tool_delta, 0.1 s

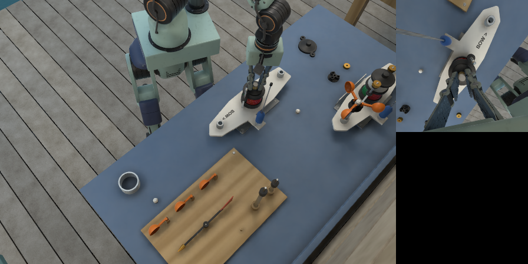R 190 858 635, 0 100 0, -100 0 4, 17. Base. Camera 1004, 0 88 47, 100 0 0

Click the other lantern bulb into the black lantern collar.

R499500499500500500483
